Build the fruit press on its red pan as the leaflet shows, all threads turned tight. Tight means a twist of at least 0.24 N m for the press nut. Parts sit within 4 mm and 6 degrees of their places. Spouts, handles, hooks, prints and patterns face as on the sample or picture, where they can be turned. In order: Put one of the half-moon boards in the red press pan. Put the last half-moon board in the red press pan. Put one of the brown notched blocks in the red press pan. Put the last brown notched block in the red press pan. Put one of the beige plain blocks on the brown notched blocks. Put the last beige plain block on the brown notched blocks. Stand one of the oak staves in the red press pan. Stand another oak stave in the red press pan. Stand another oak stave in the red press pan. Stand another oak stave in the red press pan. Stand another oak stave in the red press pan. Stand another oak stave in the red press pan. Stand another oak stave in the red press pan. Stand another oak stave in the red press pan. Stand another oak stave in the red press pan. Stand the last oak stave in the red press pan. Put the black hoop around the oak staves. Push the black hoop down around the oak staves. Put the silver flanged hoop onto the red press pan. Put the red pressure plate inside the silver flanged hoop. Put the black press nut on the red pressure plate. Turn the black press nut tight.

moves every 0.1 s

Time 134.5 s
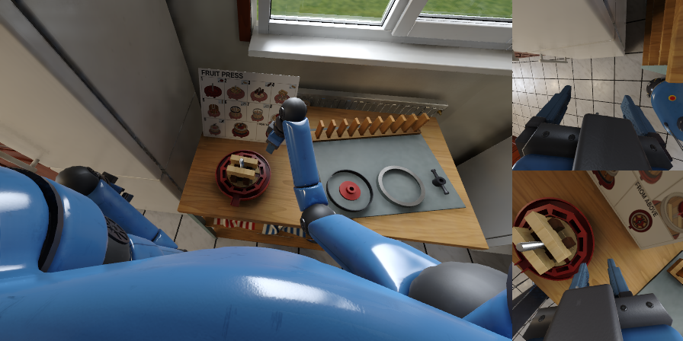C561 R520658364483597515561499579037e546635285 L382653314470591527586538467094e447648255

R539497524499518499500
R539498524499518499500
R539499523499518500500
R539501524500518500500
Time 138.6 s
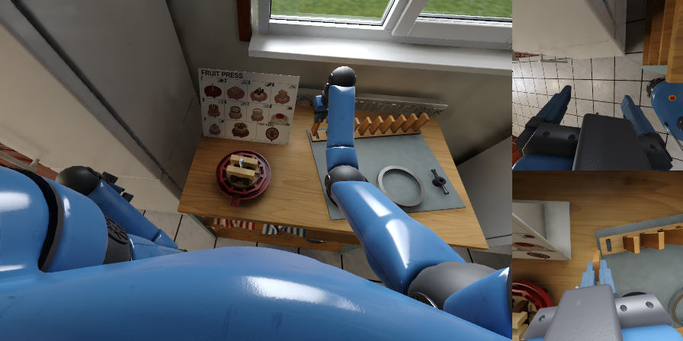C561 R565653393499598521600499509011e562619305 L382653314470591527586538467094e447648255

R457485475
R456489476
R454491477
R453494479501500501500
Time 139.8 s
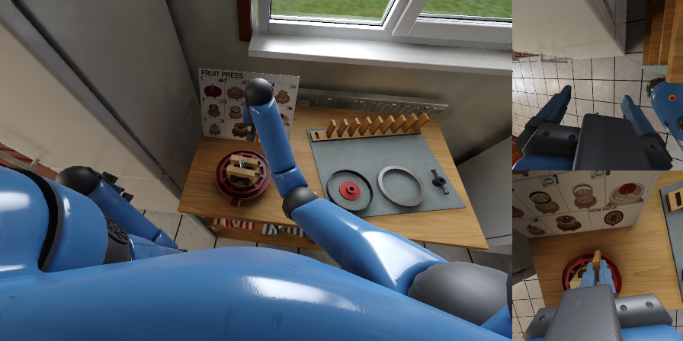C561 R501644371501596527600502490011e532626293 L382653314470591527586538467094e447648255

R452488490504515503500
R453486487504514503500
R455486483504514503500
R460492479503514503500
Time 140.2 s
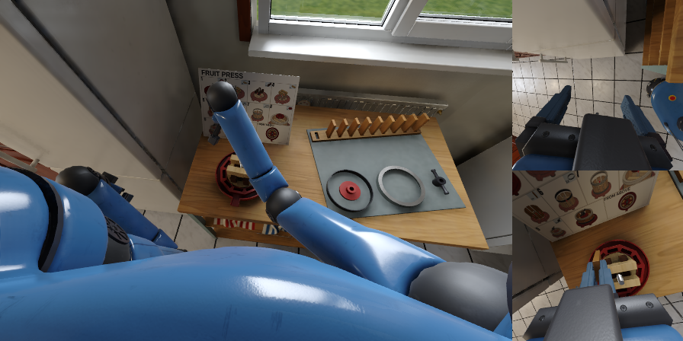C561 R481638365503595532595507469011e521623290 L382653314470591527586538467094e447648255

R466503477501513502500
R476517480498512500500
R485528485496510498500
R493534490495508497500
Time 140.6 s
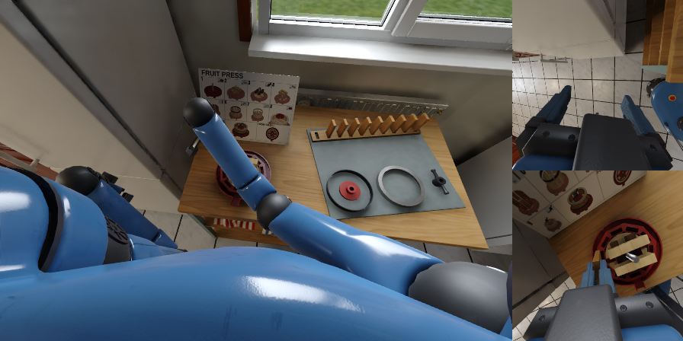C561 R471647357510595528588504453011e515622286 L382653314470591527586538467094e447648255

R498534494495506496500
R500526498
R500516499
R501507499
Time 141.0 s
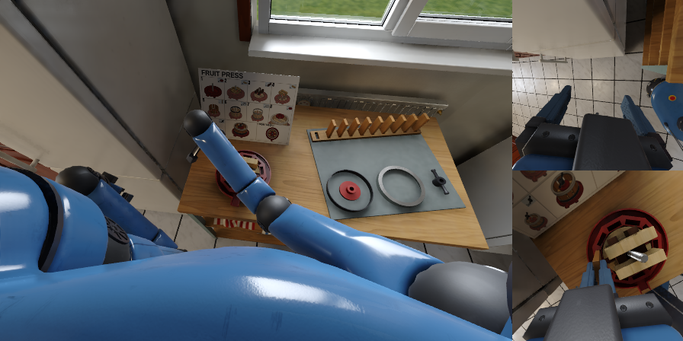C561 R471658356514596524586500449011e514623285 L382653314470591527586538467094e447648255

R501502500
hold
hold
R500499500
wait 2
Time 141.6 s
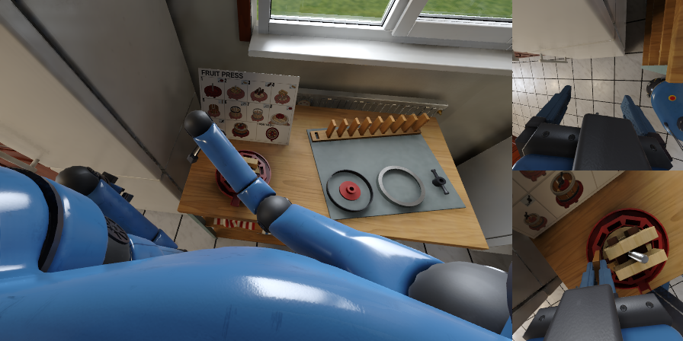C561 R471658356514596524586500449011e514623285 L382653314470591527586538467094e447648255

R500502499500500499500
R500505499
R499505499
R499505499
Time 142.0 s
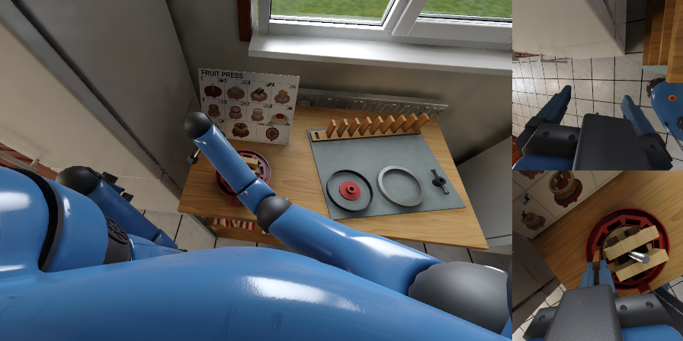C561 R471659356515596524586500449011e514623285 L382653314470591527586538467094e447648255

R500507500498500501500
R502509502496500503500
R502508503496500503500
R501507502497500502500
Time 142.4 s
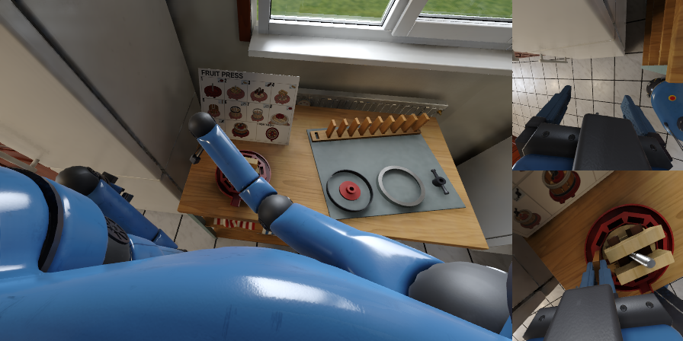C561 R471663357512597520586500449011e515623286 L382653314470591527586538467094e447648255

R501504501
R500501500
hold
hold
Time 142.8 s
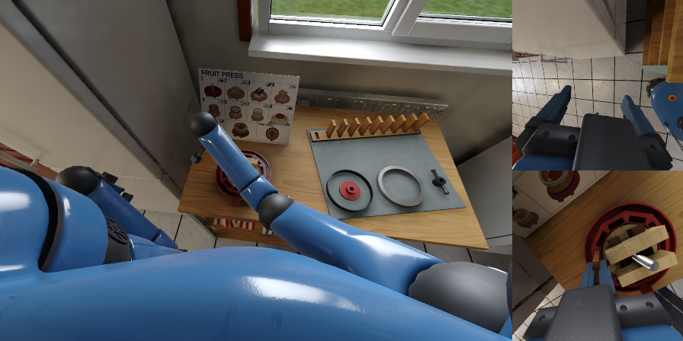C561 R471664357511598519586500449011e516623287 L382653314470591527586538467094e447648255

hold
R500500500499500500510
hold
hold
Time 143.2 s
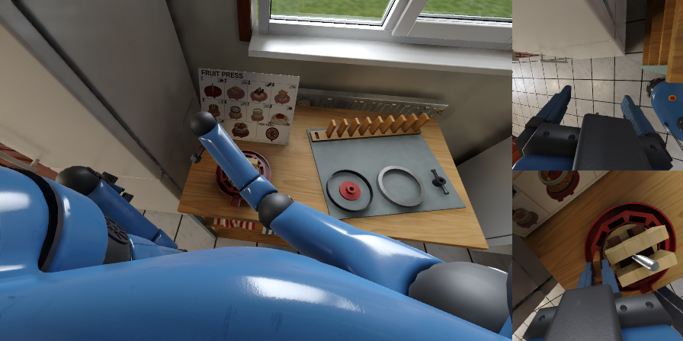C561 R471664357511598518586500449021e515622287 L382653314470591527586538467094e447648255

hold
R501496500
R501489500
R502482501
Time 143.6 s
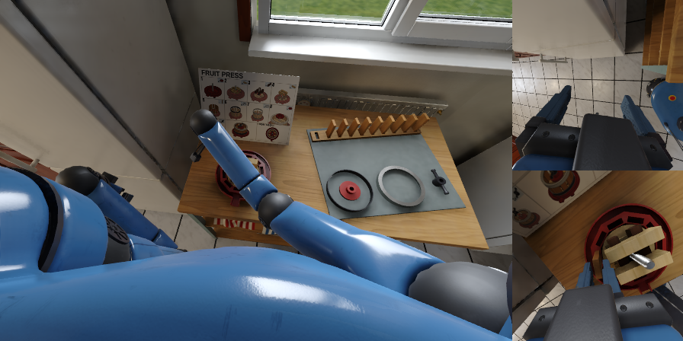C561 R471661357511598518586500449021e515622287 L382653314470591527586538467094e447648255

R505478503
R515479508500498500515
R530483514500497500500
R541488517500495500500
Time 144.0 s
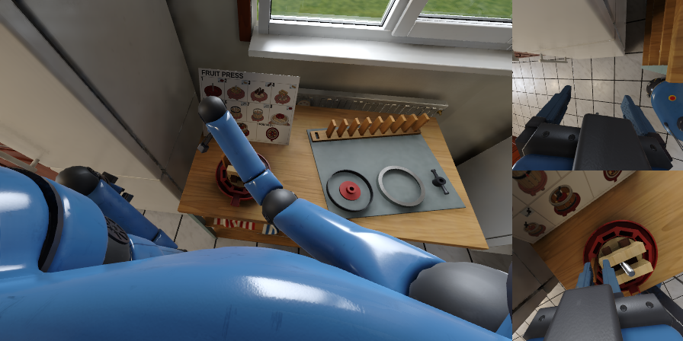C561 R481653362510598519588500452028e518622290 L382653314470591527587538467094e447648255

R547493519500493500500
R548498519500492499500
R548501518500492499500
R548502517500492500500
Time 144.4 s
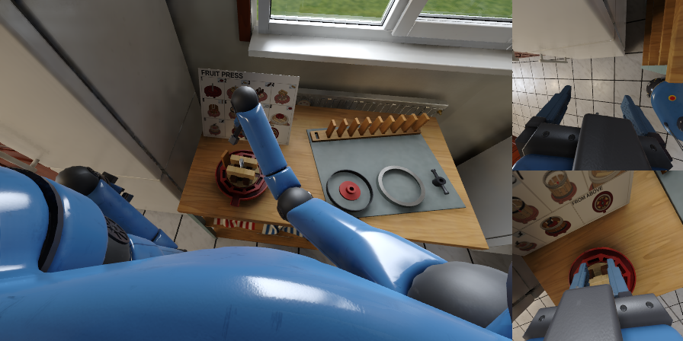C561 R502652370508598520593500463036e529625292 L382653314470591527586538467094e447648255

R548503516500491500500
R548504516500491500500
R548505516500492500500
R548506516500492499500
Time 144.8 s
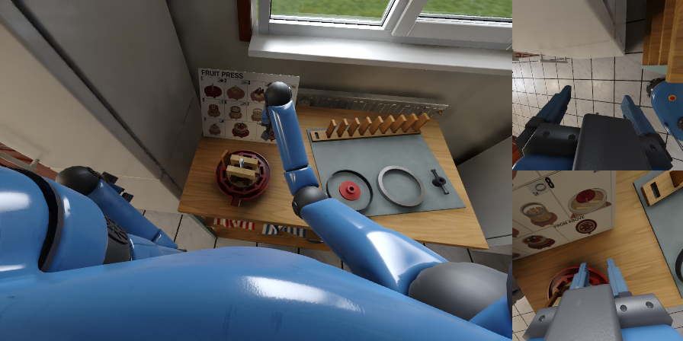C561 R524654377505598521597500476036e540628294 L382653314470591527586538467094e447648255

R548506516500492499500
R548506516500492500500
R548505516500492500500
R548505517500492500500
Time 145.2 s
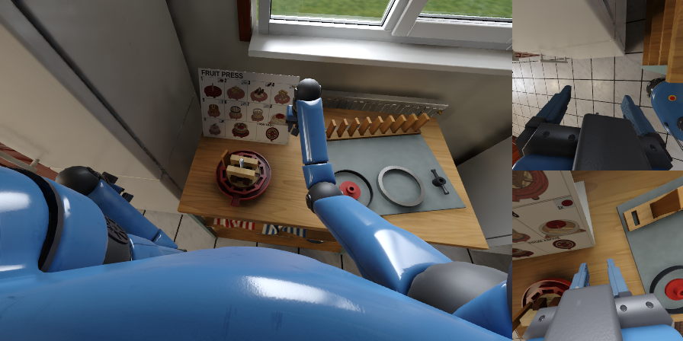C561 R545657384503598521599500489036e550627297 L382653314470591527586538467094e447648255

R548506517500492500500
R547505517500492500500
R547505518500492500500
R547504518500492499500
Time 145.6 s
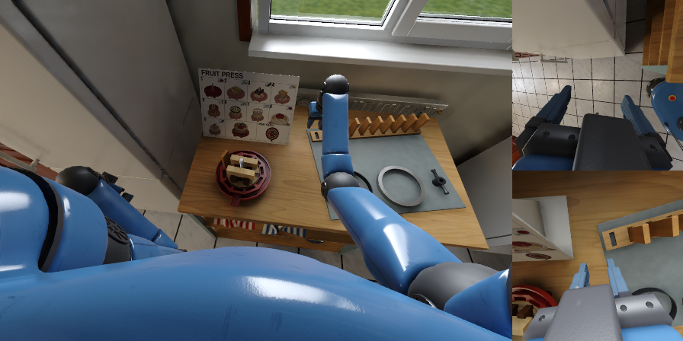C561 R566659392500598520600500502036e560622302 L382653314470591527586538467094e447648255

R547504519500493499500
R545503519501495500500
R541503517501497500500
R532503512
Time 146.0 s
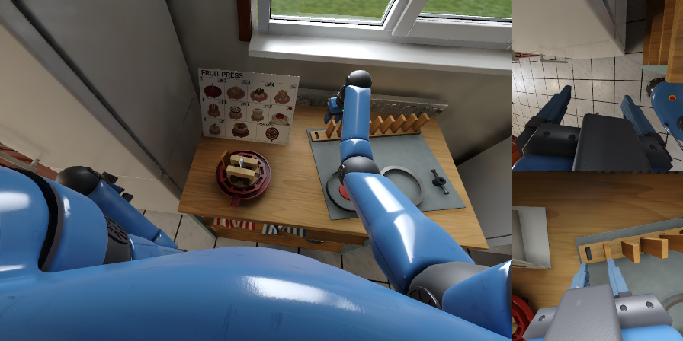C561 R585661400498598520600500509036e570613309 L382653314470591527586538467094e447648255

R521502508
R511500504
R504499501
hold
hold
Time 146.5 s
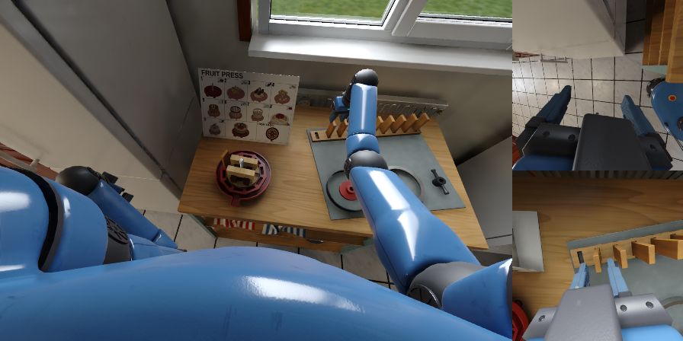C561 R590661401499598521600500508036e573610311 L382653314470591527586538467094e447648255

hold
hold
R500505500
R500510500
R499513500
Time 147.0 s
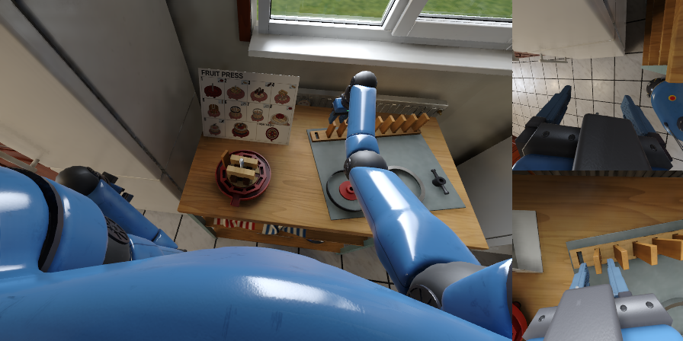C561 R590664401499598521600500508036e573610311 L382653314470591527586538467094e447648255

R499515500
R499513500
R500509500
R500505500
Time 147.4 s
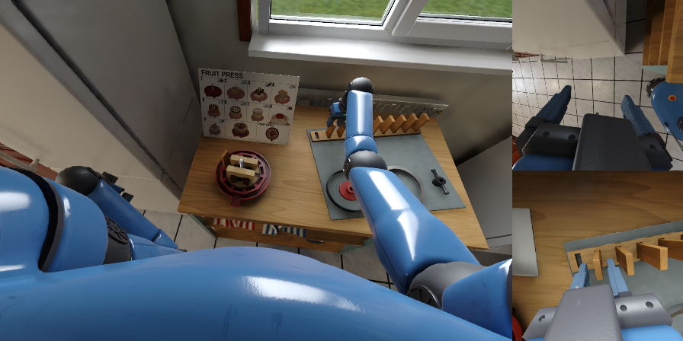C561 R589669401499598521600500508036e573610311 L382653314470591527586538467094e447648255

R500501500
hold
R500499500500500500464
hold
hold
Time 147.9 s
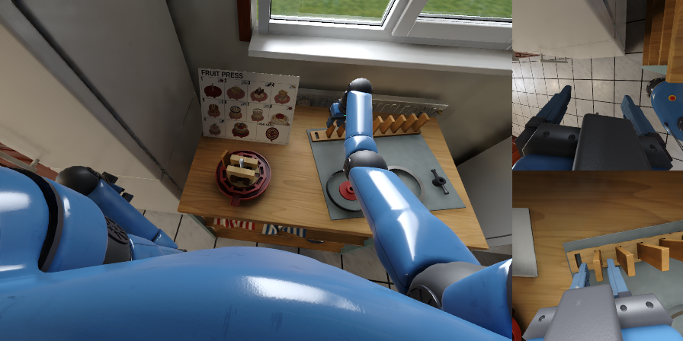C561 R589670401499598521600500508029e573610311 L382653314470591527586538467094e447648255

hold
hold
hold
R500498500
R500492500
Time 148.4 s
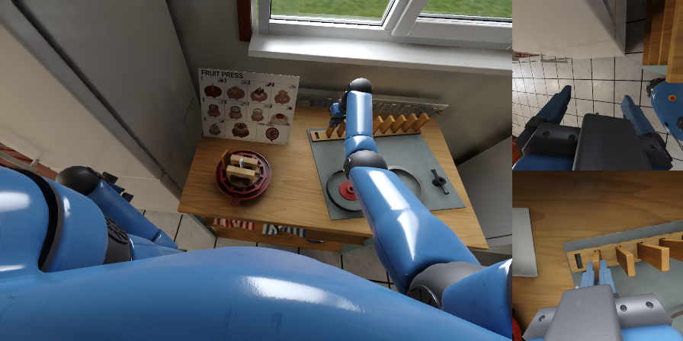C561 R589670401499598521600500508011e573610311 L382653314470591527586538467094e447648255

R499484500
R495477497
R488473494
R475473488
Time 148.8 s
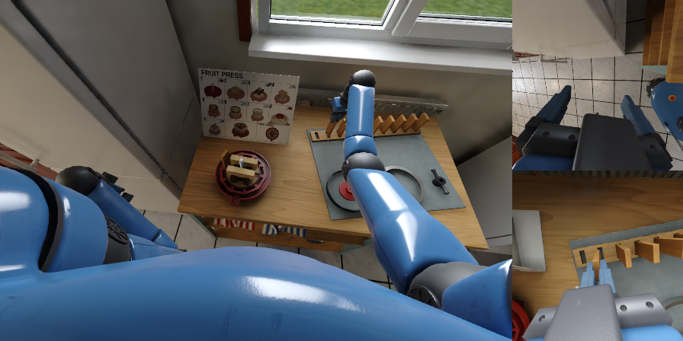C561 R587660400499598521600499508011e571611310 L382653314470591527586538467094e447648255

R463474483
R456477481501500501500
R454480480
R453483480501499500500
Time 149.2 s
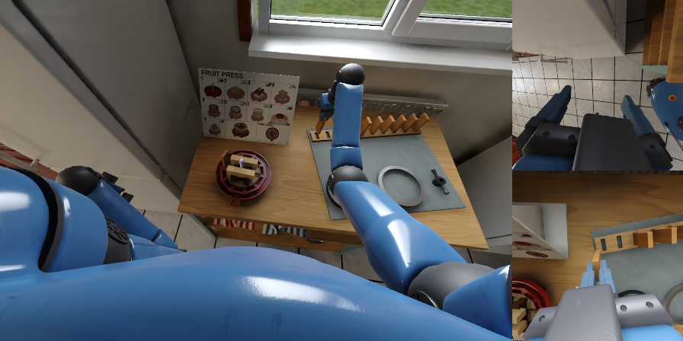C561 R569650393498597522600500508011e563620304 L382653314470591527586538467094e447648255

R453485480502499500500
R452487480503500501500
R452487481504500501500
R452488482506500501500
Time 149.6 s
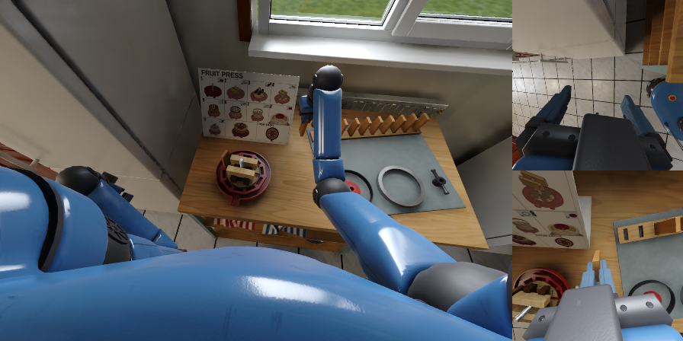C561 R548643384498596527600500509011e553626298 L382653314470591527586538467094e447648255

R451489482507500502500
R451489481506499502500
R452489481505499502500
R451490481504500503500
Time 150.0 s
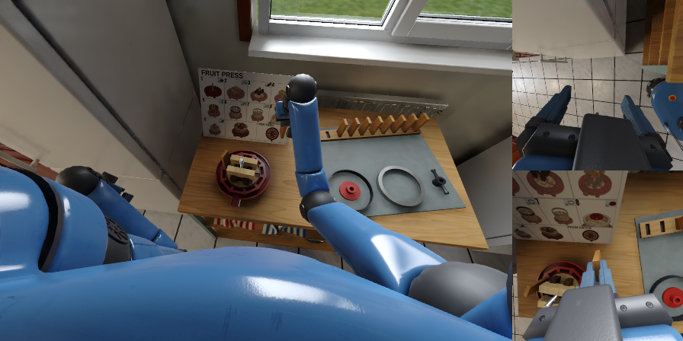C561 R526639376495593537600501510011e544630291 L382653314470591527586538467094e447648255

R451492480503500503500
R452493480503499502500
R451493480502499502500
R451493479501500503500
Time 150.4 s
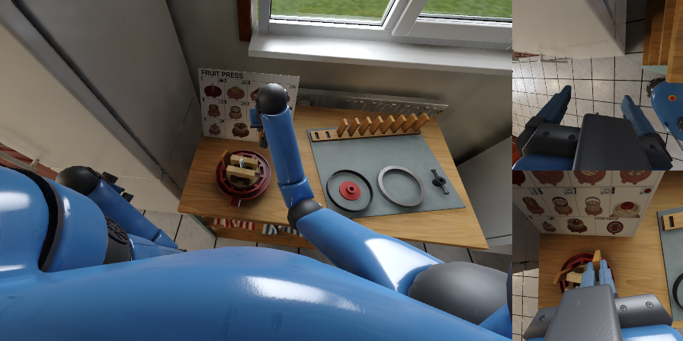C561 R504635367492591541599504510011e535632286 L382653314470591527586538467094e447648255

R451494479501500503500
R452496479
R452497478499499502500
R452500477
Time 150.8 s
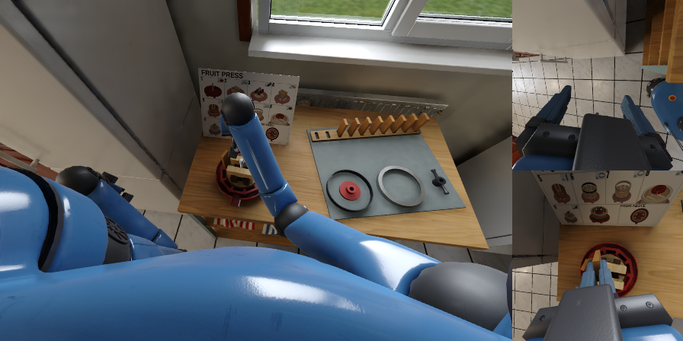C561 R483633358489591541599507510011e525630283 L382653314470591527586538467094e447648255

R454504476498500501500
R460510477497500500500
R469516479496500499500
R486525483495500497500
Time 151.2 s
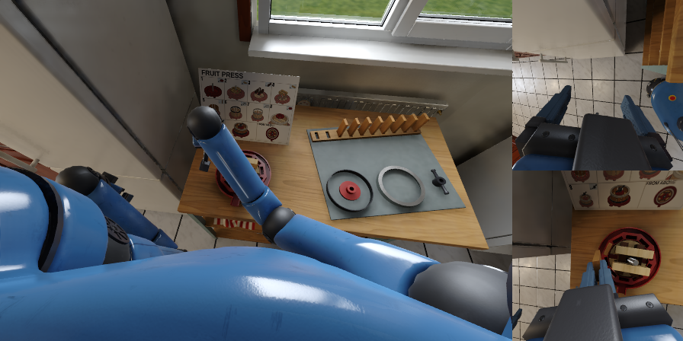C561 R465638348490592537599507510011e517629279 L382653314470591527586538467094e447648255

R502531489494500496500
R511536494494500495500
R514535498494500495500
R509528499496499497500
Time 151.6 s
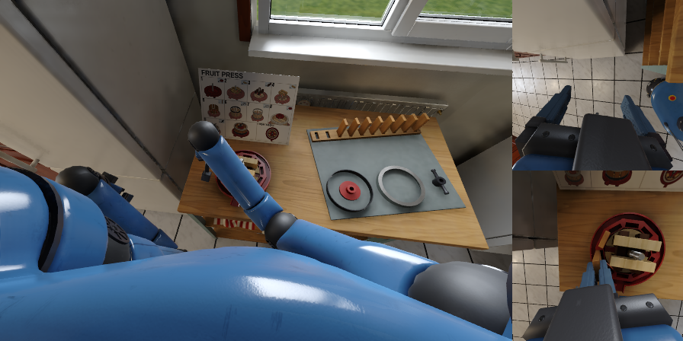C561 R468653344497596528600501509011e520632276 L382653314470591527586538467094e447648255

R502517499
R500508499
hold
hold
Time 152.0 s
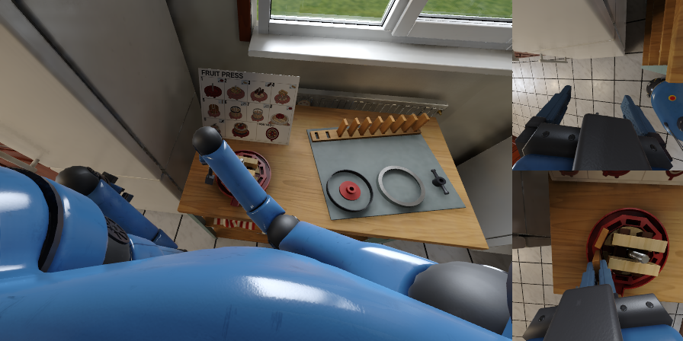C561 R469658344497596527599500510011e521633275 L382653314470591527586538467094e447648255

hold
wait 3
R501501500
R501504500501501500500
R501506499
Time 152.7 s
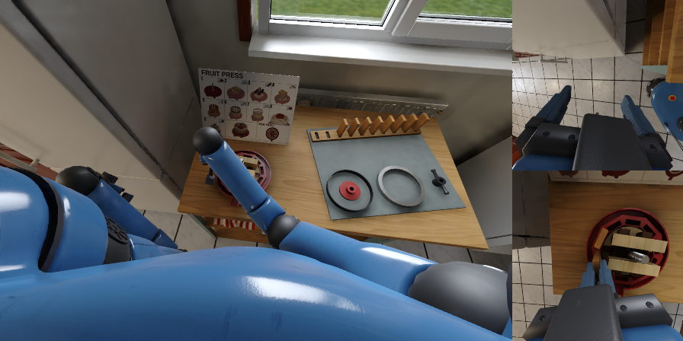C561 R469659344497596528600500509011e522633275 L382653314470591527586538467094e447648255

R500505498499500499500
R500506500497500499500
R500509503496500500500
R500508504496500500500
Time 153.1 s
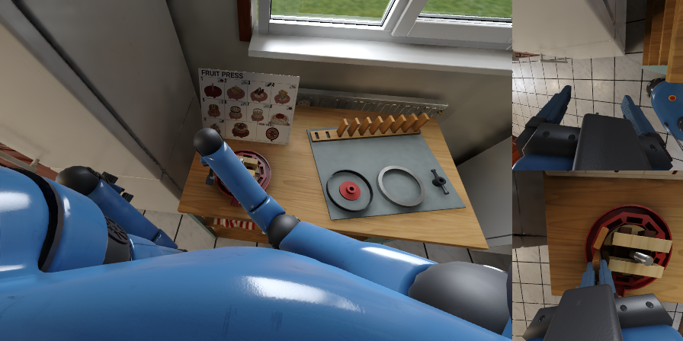C561 R469662344498597524600500509011e522633276 L382653314470591527586538467094e447648255

R500507503497500500500
R500504501
R500502500500500500500
hold
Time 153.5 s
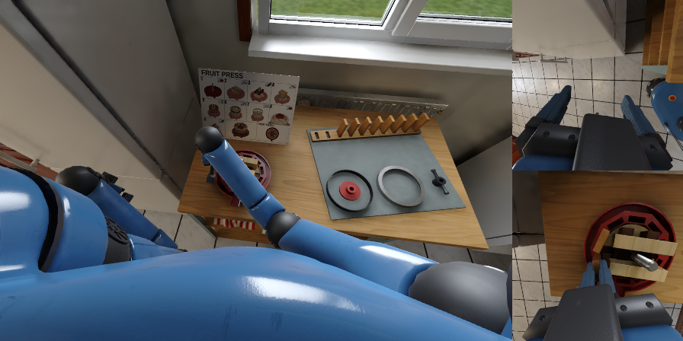C561 R469664345498598521600500509011e521632277 L382653314470591527586538467094e447648255

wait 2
R500500500500500500510
hold
R500499500
hold
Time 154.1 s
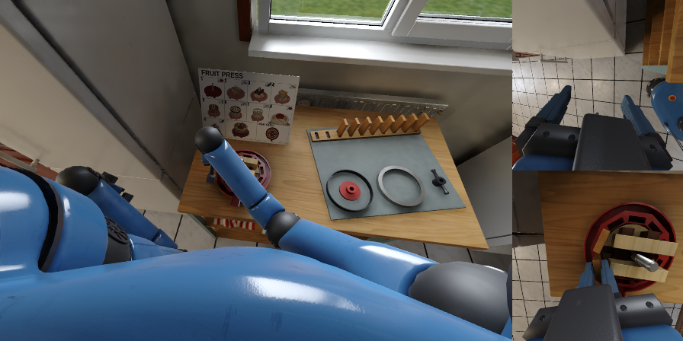C561 R469664345498598521600500509021e521632277 L382653314470591527586538467094e447648255

hold
hold
R500496500
R500488500
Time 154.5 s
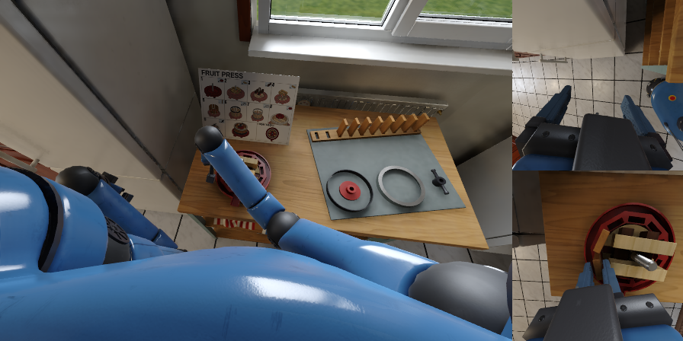C561 R469663345498598521600500509021e521632277 L382653314470591527586538467094e447648255

R503481501
R507476503501500500500
R519476509503500500515
R534479516507500500500
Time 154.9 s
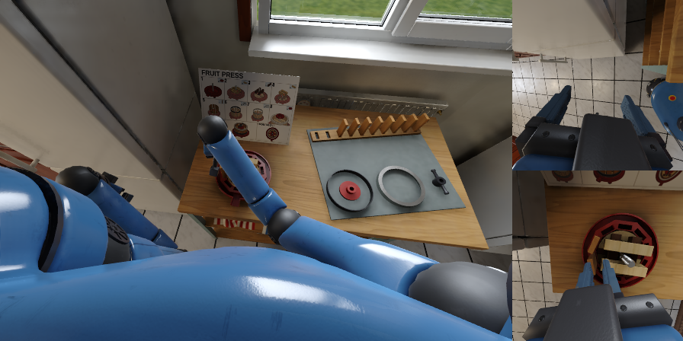C561 R475653348498597525600500509021e522631279 L382653314470591527587538467094e447648255

R544484520509500501500
R549489522510500501500
R550493523511501501500
R549495523512501501500
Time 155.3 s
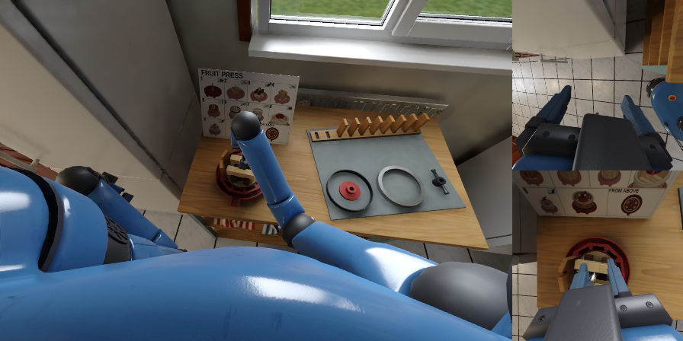C561 R496648358496591540600500509036e532636277 L382653314470591527586538467094e446648255

R549497523512500500500
R550499523512500500500
R550501522512501501500
R550501522511501501500
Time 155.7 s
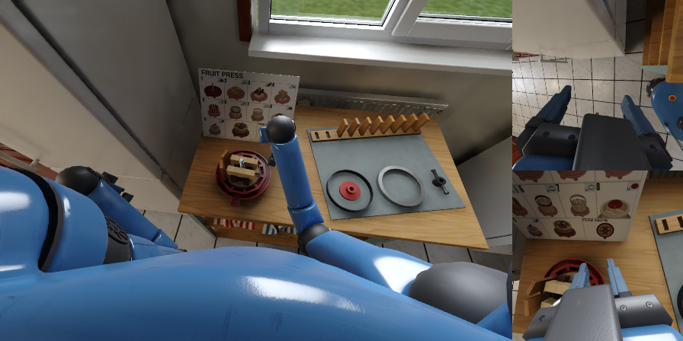C561 R518648368495583556600500508036e543641272 L382653314470591527586538467094e447648255

R549502522511500501500
R549503522512500501500
R549504521510501500500
R549505521507501500500
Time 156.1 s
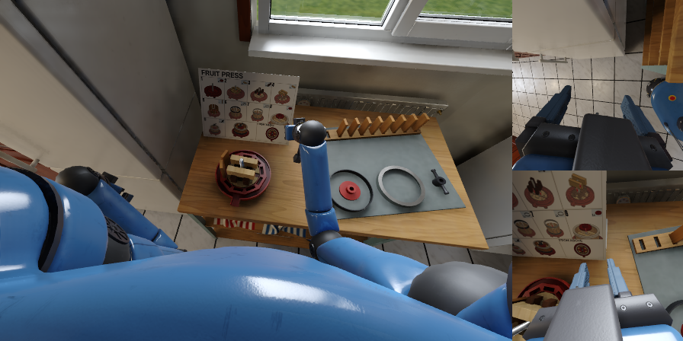C561 R540650378495573568600500508036e552643267 L382653314470591527586538467094e447648255

R549506521
R550507520501500500500
R550507520
R549508519
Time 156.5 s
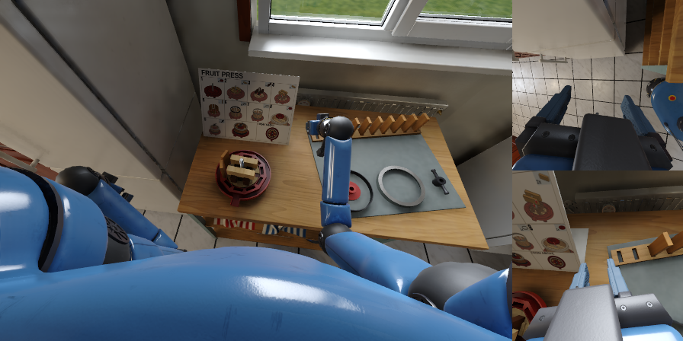C561 R562653386494572569600500508036e559642272 L382653314470591527586538467094e447648255

R548508519
R549508520
R549509520
R548510520
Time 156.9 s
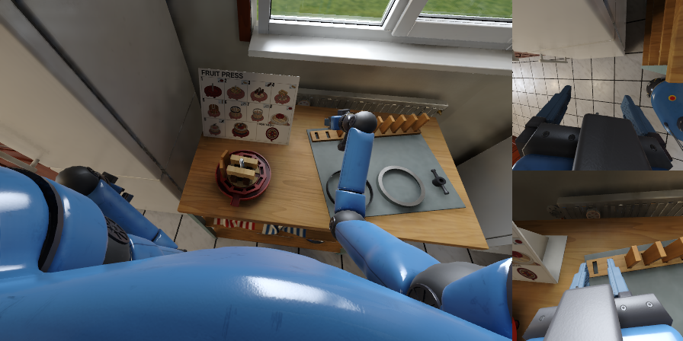C561 R584657395494572569600500508036e567638280 L382653314470591527586538467094e447648255

R546509519
R543507518
R534505515
R522503510
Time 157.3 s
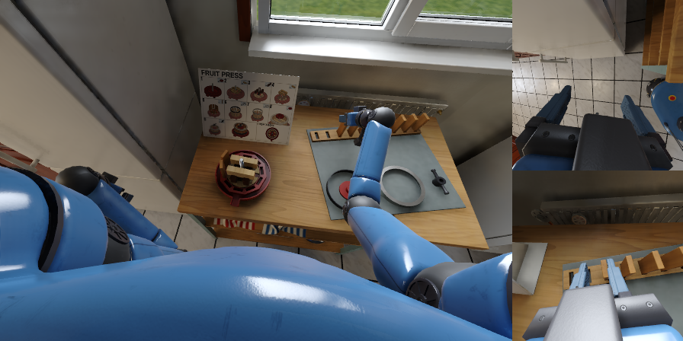C561 R601660403494572569600500508036e575631288 L382653314470591527586538467094e446648255

R511501505
R504500501
hold
hold
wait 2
